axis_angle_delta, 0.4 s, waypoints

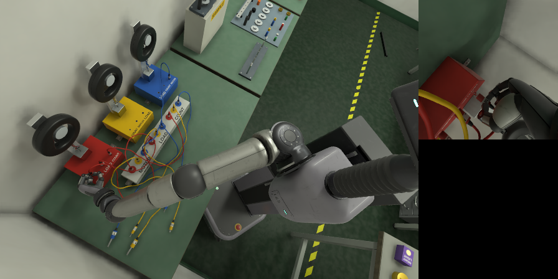R 615 -408 101, -28 -90 -32, 96 -28 -5, 1, tips 15 30 90, 15 49 91, 6 37 53, -9 36 47. Base. Camera 428 -128 891, -31 -24 -92, -86 48 17

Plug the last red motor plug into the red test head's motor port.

position: 0.0 0.1 -1.0; rotation: -0.47 -0.88 0.06 0.3; gripper: 0.1; thumb: 0.1 0.8 -0.4; index: 0.2 -0.8 -0.3; middle: 0.0 0.0 0.0; ring: 0.0 0.0 0.0
base: 0.0 0.0 0.0
